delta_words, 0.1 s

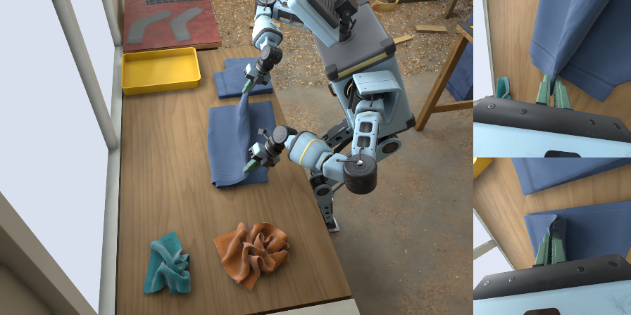R 42 1093 1364, -50 86 -8, 85 51 13, 4. L 43 1124 924, -63 76 -13, 75 64 16, 8. Base. Camera 1198, 0 75 66, 100 0 0

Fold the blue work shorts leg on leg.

R right 19 down 18 away 4 tipleft 1 open 2 L right 9 down 9 away 2 ccw 1 tipleft 1 close 4
